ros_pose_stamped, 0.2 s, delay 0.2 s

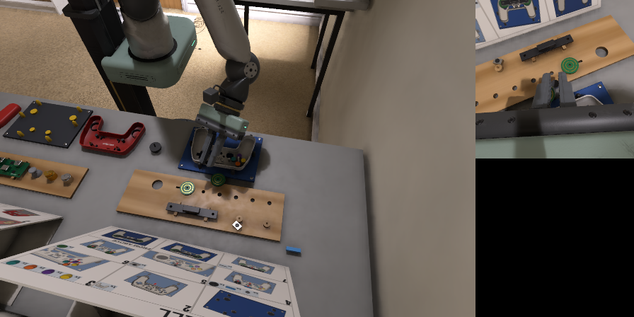R 348 -416 87, -23 -71 -67, -95 31 0, 10. Base. Camera 489 -742 615, -11 54 -83, 98 20 0
pose: {position: {x: 0.3481, y: -0.4162, z: 0.0873}, orientation: {x: 0.536, y: -0.740, z: 0.238, w: 0.330}}
gripper: {position: 0.0102}
base: {forward: 0.0000, left: 0.0000, turn_left: 0.000}

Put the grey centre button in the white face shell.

pose: {position: {x: 0.3564, y: -0.3622, z: 0.0854}, orientation: {x: 0.629, y: -0.664, z: 0.277, w: 0.294}}
gripper: {position: 0.0050}
base: {forward: 0.0001, left: 0.0000, turn_left: 0.000}
